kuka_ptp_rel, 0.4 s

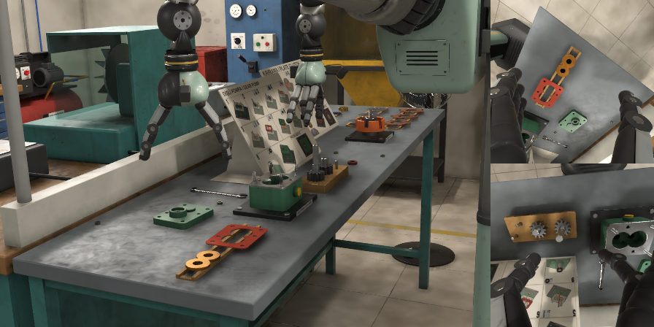R joints 117 45 -120 134 -69 6 85, 389 -202 202, 0 0 -100, 0 100 0, 80, tips 0 -54 145, 23 102 129, 0 44 146, -23 102 129. L joints 126 70 -123 122 -85 10 -12, 422 378 244, 1 1 -100, 87 49 1, 126, tips 0 76 145, 23 -74 147, 0 -74 147, -23 -74 147. Torso joints 840. Base. Camera -183 1358 511, 43 -87 -25, -90 -44 -4

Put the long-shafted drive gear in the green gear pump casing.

R: PTP_REL {A1 -3.62, A2 4.36, A3 -3.44, A4 -0.98, A5 1.16, A6 -5.69, A7 -5.80}
R: GRIP(49.6)
R: SET_thumb({thumb_x 0.0, thumb_y 9.7, thumb_z 0.2})
R: SET_middle({middle_x 0.0, middle_y -14.1, middle_z 0.2})
L: PTP_REL {A1 -0.03, A2 0.07, A3 -0.03, A4 -0.11, A5 0.01, A6 -0.04, A7 -0.17}
